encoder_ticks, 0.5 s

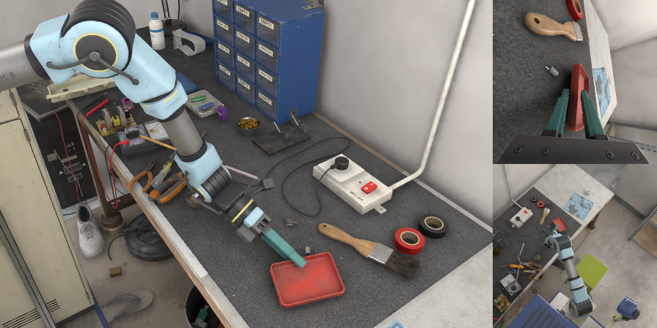R joints 30 67 4 95 48 -49 96, 722 -570 783, 35 -79 -50, -20 -58 79, 23. Torso joints 686. Camera 310 -1012 1508, 43 66 -62, 83 -56 -1
2391,2806,2092,3125,2599,1494,3137,23,686

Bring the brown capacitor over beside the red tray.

2390,2771,2119,3158,2601,1497,3164,29,686
